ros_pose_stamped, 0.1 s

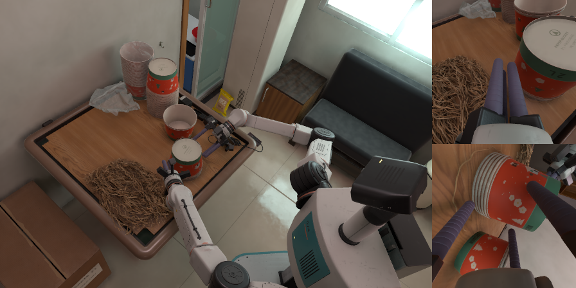R 415 -573 78, 77 48 -41, -28 84 45, 105. L 581 -470 119, 19 -90 -39, -96 -26 13, 12. Camera 596 276 1278, -17 -58 -79, -99 10 14
right_pose: {position: {x: 0.4147, y: -0.5734, z: 0.0777}, orientation: {x: -0.015, y: 0.839, z: 0.279, w: 0.466}}
right_gripper: {position: 0.1047}
left_pose: {position: {x: 0.5809, y: -0.4695, z: 0.1194}, orientation: {x: 0.685, y: -0.477, z: 0.401, w: 0.377}}
left_gripper: {position: 0.0119}

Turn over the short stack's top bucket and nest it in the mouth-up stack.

right_pose: {position: {x: 0.4164, y: -0.5722, z: 0.0772}, orientation: {x: -0.015, y: 0.839, z: 0.279, w: 0.466}}
left_pose: {position: {x: 0.5808, y: -0.4694, z: 0.1192}, orientation: {x: 0.685, y: -0.477, z: 0.401, w: 0.377}}
